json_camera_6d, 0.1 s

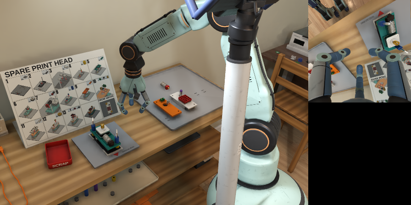R -83 20 1155, -5 81 58, -95 -22 23, 52, tips 0 -35 146, 29 17 146, -29 17 146. Base. Camera 826, 6 -82 -57
{"arm": {"position": [-0.083, 0.020, 1.155], "rotation": [-0.315, 0.540, -0.781, -0.948, -0.221, 0.230], "gripper": 0.052, "thumb": [0.000, -0.035, 0.146], "index": [0.029, 0.017, 0.146], "middle": [-0.029, 0.017, 0.146]}, "base": [0.000, 0.000, 0.000]}

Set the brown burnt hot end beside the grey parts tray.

{"arm": {"position": [-0.114, 0.041, 1.122], "rotation": [-0.520, 0.468, -0.714, -0.852, -0.337, 0.400], "gripper": 0.054, "thumb": [0.000, -0.035, 0.146], "index": [0.030, 0.018, 0.146], "middle": [-0.030, 0.018, 0.146]}, "base": [0.000, 0.000, 0.000]}
